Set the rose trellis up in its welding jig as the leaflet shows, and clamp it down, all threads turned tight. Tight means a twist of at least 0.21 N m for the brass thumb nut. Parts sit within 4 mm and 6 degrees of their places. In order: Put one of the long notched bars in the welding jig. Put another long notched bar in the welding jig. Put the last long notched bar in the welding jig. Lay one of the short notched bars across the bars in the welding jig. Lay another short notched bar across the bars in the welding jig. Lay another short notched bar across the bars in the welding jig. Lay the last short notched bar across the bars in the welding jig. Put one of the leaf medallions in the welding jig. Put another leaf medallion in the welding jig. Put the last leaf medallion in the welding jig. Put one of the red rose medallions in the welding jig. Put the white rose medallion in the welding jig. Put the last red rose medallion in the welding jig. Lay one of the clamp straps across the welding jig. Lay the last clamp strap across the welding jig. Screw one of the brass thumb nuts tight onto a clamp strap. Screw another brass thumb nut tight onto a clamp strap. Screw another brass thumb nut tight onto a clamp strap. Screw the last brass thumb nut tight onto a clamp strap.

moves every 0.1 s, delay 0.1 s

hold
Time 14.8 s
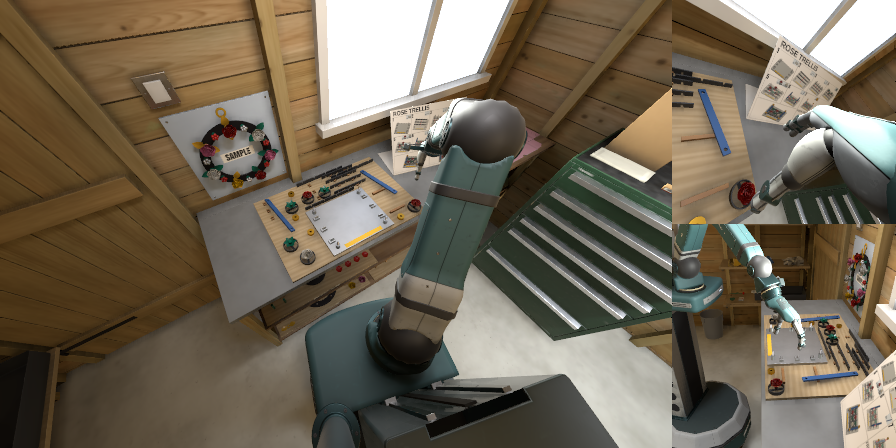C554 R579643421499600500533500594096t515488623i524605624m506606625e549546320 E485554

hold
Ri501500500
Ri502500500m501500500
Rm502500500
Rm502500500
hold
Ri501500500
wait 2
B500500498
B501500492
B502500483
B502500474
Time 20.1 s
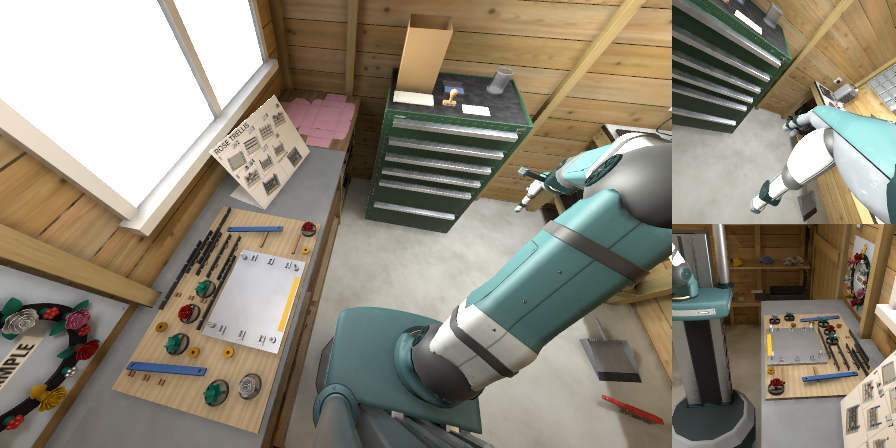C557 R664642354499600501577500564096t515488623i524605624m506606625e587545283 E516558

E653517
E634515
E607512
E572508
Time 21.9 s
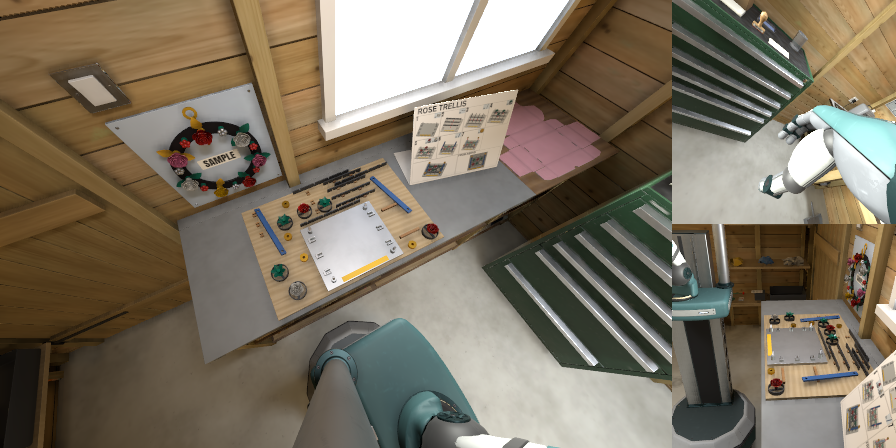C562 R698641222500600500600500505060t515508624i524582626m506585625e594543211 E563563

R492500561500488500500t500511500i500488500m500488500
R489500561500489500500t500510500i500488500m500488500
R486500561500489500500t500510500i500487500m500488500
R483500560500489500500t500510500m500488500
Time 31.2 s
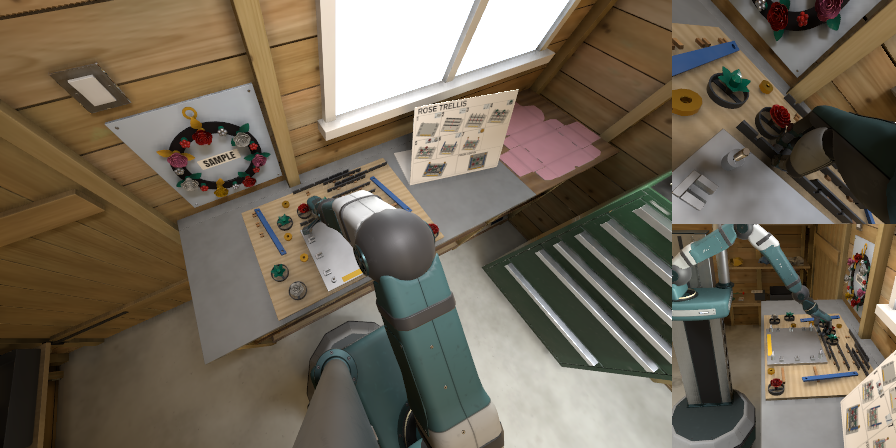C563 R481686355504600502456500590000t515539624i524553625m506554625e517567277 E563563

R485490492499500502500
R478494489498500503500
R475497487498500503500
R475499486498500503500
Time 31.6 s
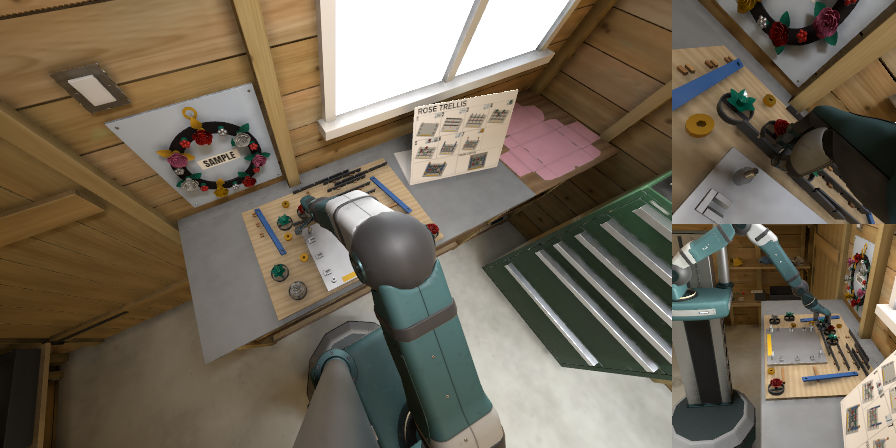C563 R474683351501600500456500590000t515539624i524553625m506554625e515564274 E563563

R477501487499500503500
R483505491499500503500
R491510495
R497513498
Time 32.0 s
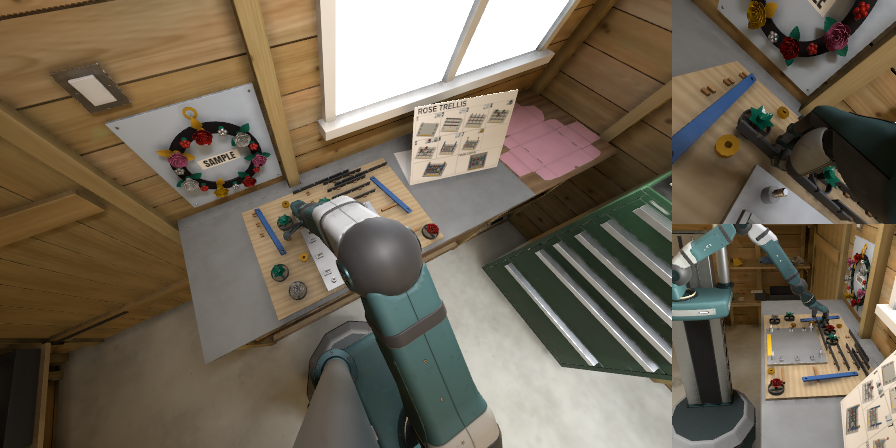C562 R466684347497600499456500590000t515539624i524553625m506554625e511565273 E563563

R499512499
hold
R500502500
hold
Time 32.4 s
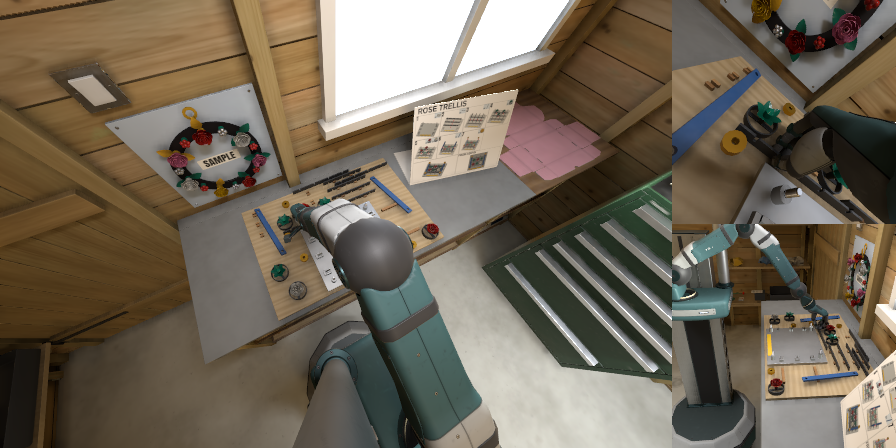C562 R465688347497600499456500590000t515539624i524553625m506553625e510568274 E563563

hold
Rt501507498i499497499m500497499
Rt499500500i500499500m500499500
Rt500498500i500502500m500502500
Rt500497500i500503500m500503500
hold
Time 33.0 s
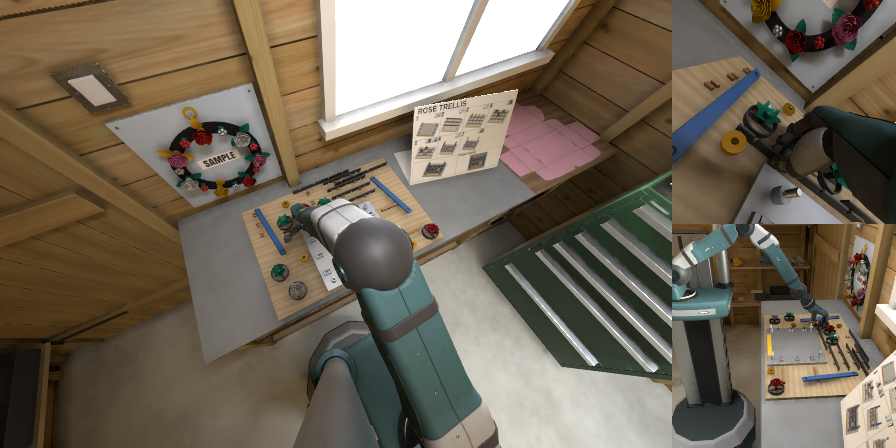C562 R465688347497600499456500590002t514537624i524554625m506555625e510568274 E563563

hold
hold
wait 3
Rt500498500
hold
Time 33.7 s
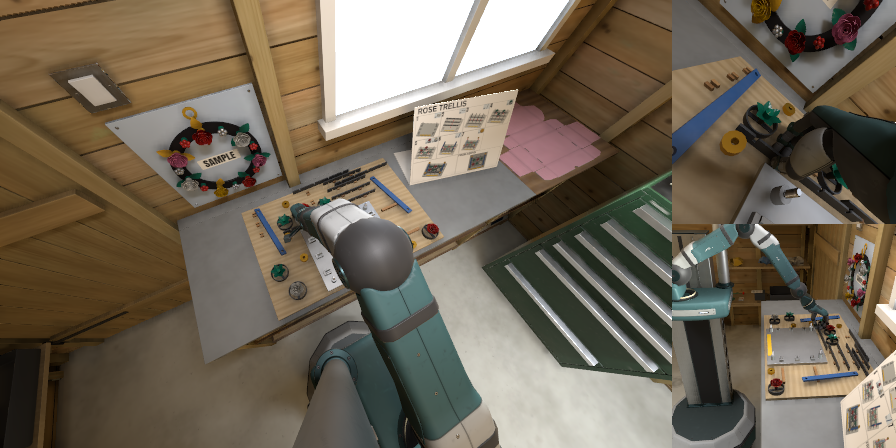C562 R465688347497600499456500590005t514537624i524557625m506557625e510568274 E563563

R500499499
R500496499
R500493500t501497501
R500490500t501499501i500501500m500501500
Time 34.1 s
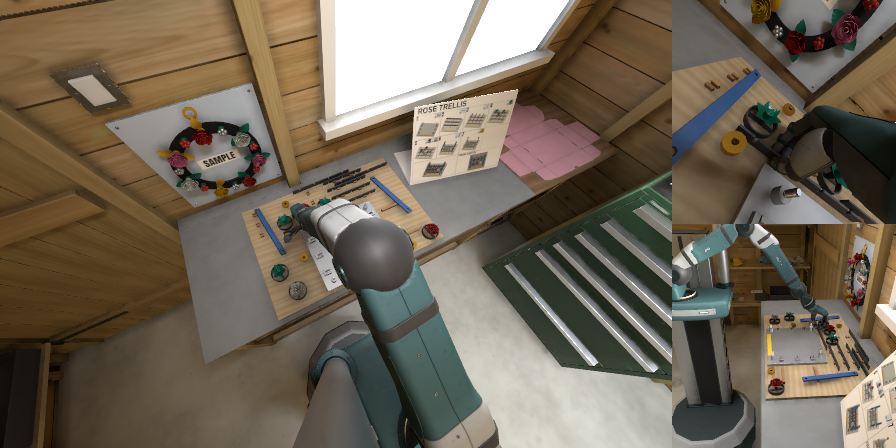C563 R465687347497600498456500590006t514536623i524557625m506557625e510567274 E563563

R501484501500500500500m500502500
R502475501t500501500i500502500
R512473505501500499500
R527480512502500496500
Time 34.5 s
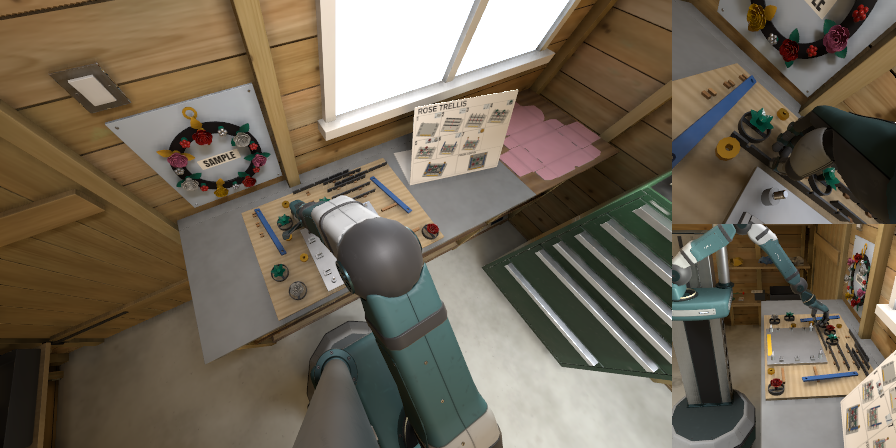C563 R466681347497600499456500590008t515535624i524558625m506558625e511563271 E563563

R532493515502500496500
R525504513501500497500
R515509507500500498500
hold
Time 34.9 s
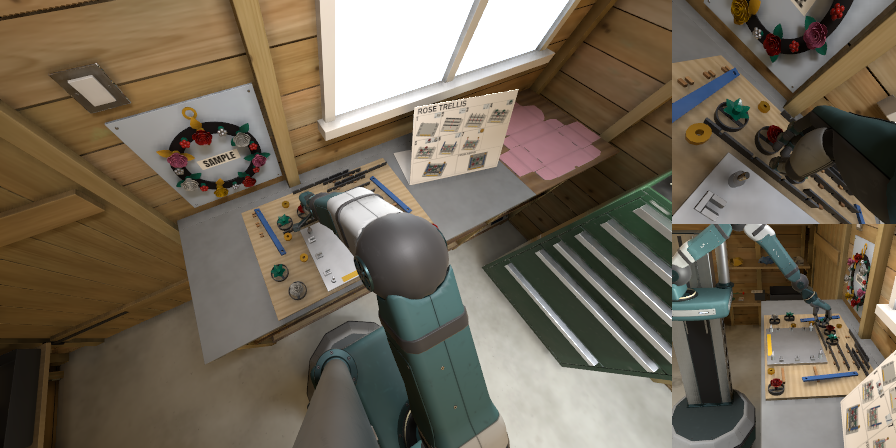C562 R476677352501600501457500590008t515535624i524559625m506559625e516560272 E563563

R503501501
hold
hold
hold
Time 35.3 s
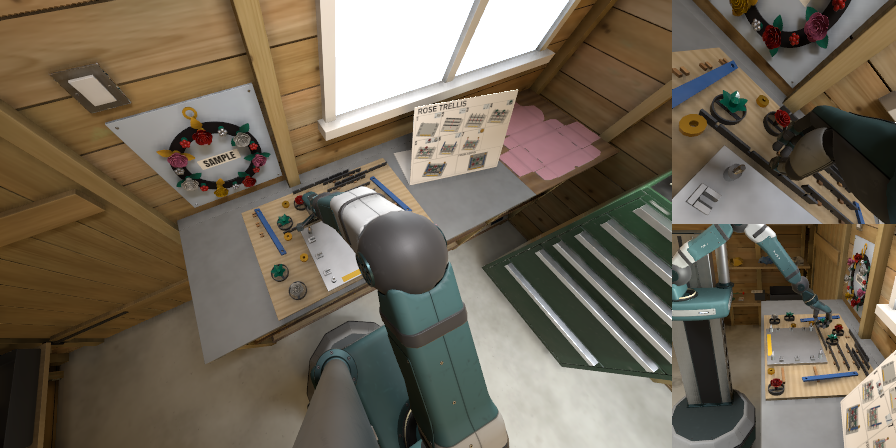C562 R478678353503600501457500590008t515535624i524559625m506559625e517561273 E563563

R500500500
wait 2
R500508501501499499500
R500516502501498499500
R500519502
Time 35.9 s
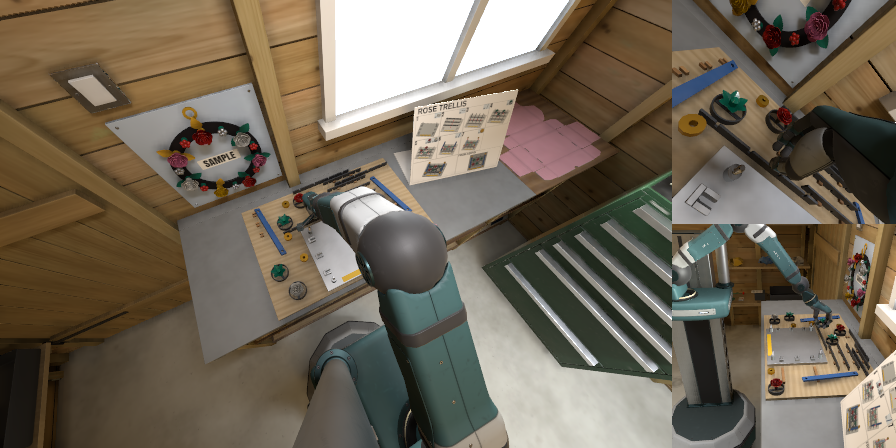C562 R478679353503600501456500590008t515535624i524559625m506559625e516562273 E563563

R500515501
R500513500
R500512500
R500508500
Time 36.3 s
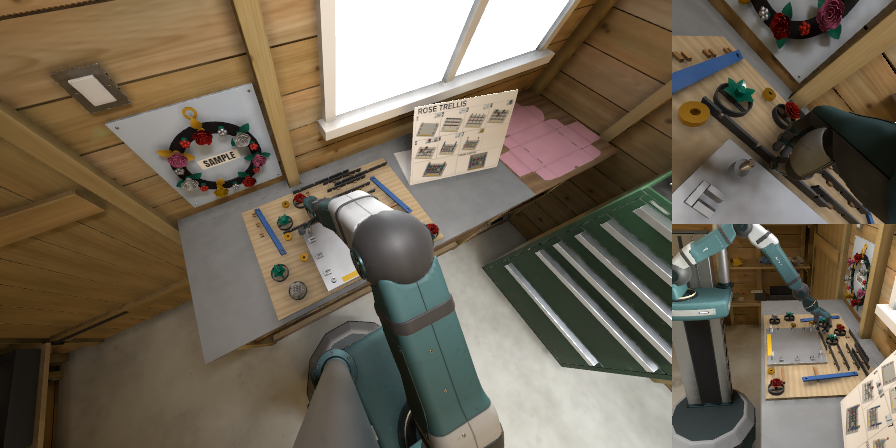C562 R478686354504600502455500589008t515535624i524559625m506559625e515566276 E563563

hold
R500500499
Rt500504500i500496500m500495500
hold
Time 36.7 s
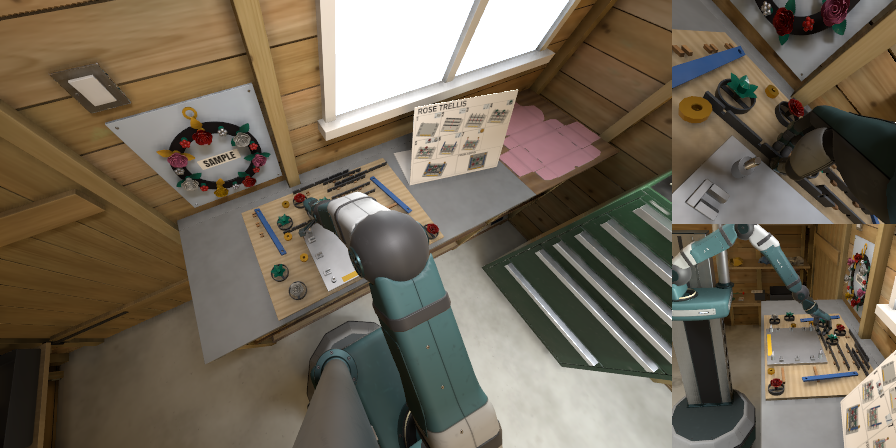C562 R478688354504600502455500589008t515535624i524559625m506559625e515568277 E563563

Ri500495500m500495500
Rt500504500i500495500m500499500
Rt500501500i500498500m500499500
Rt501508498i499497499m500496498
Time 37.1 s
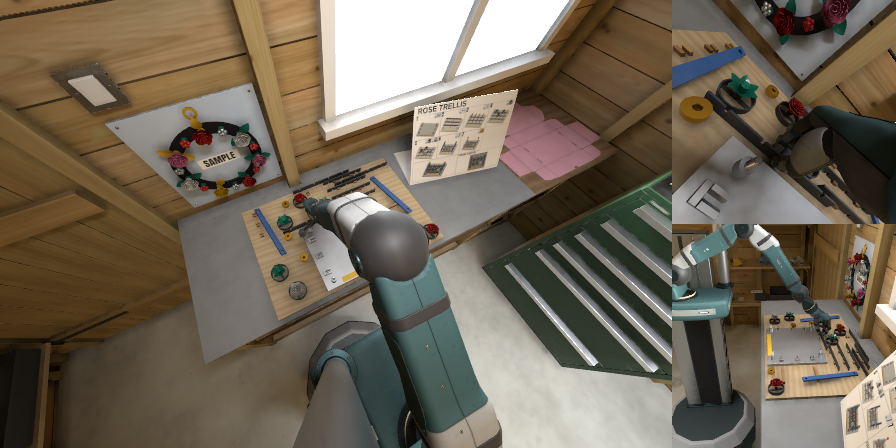C562 R478688354504600502455500589002t515538625i524554626m506555626e515568277 E563563

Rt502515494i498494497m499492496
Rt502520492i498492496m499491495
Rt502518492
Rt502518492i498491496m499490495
